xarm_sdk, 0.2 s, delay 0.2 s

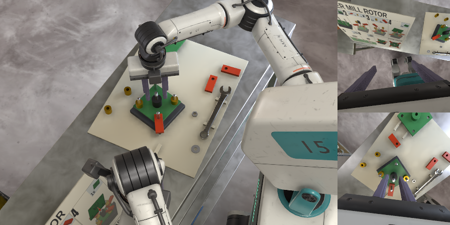R 457 -305 103, 0 0 -100, -94 -34 0, 37. L 353 118 346, 0 0 -100, 0 -100 0, 128. Base. Camera 235 343 1221, 14 -47 -87, -97 -23 -3
right.set_servo_cartesian([456.9, -305.1, 102.9, -180.0, 0.0, -70.0])
right.set_gripper_position(246)
left.set_servo_cartesian([353.4, 117.9, 346.2, 179.9, 0.0, -0.1])
left.set_gripper_position(850)
base.move(0.0, 0.0, 0.0)

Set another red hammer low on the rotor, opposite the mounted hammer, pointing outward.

right.set_servo_cartesian([462.4, -315.6, 129.7, -180.0, 0.0, -73.4])
right.set_gripper_position(499)
left.set_servo_cartesian([353.3, 118.0, 346.3, 179.9, 0.0, -0.1])
base.move(-0.2, 0.0, 0.0)
